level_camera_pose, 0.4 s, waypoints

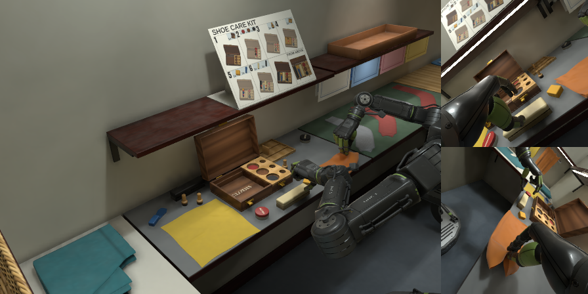R 466 849 1442, -4 100 -3, -76 -4 -64, 0, tips 15 37 126, 23 49 125, 8 48 126, -10 43 56, -22 42 51. L 240 822 1208, -25 87 43, 46 50 -74, 52, tips 15 -13 124, 24 -80 125, 6 -80 125, -10 -40 66, -21 -39 60. Base. Camera 913, -3 48 88, 100 6 0
R616712610496600497424496436000t500500500i500500500m500500500r500500500l500500500 L560706552475587543546550426052t500500500i500500500m500500500r500500500l500500500 B500500500

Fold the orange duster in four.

R616711610t502522492i497491497m498490495 L560706552475587542547548426052m500500499l501500500
